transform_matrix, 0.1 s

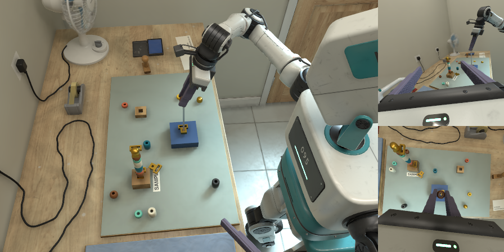R 423 -308 232, 34 -4 -94, -10 -100 0, 25. L 424 175 293, 56 -83 -7, -83 -55 -6, 128. Base. Camera 488 386 1015, -7 -60 -80, -99 11 1
right matrix: 0.936 -0.098 0.337 0.423 -0.091 -0.995 -0.036 -0.308 0.339 0.003 -0.941 0.232; gripper: 0.025
left matrix: -0.010 -0.830 0.557 0.424 -0.091 -0.554 -0.827 0.175 0.996 -0.059 -0.070 0.293; gripper: 0.128
base: 0.000 0.000 0.000

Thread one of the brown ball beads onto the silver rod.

right matrix: 0.936 -0.097 0.337 0.422 -0.091 -0.995 -0.035 -0.308 0.339 0.003 -0.941 0.216; gripper: 0.000
left matrix: -0.010 -0.830 0.558 0.424 -0.091 -0.554 -0.827 0.174 0.996 -0.059 -0.070 0.293
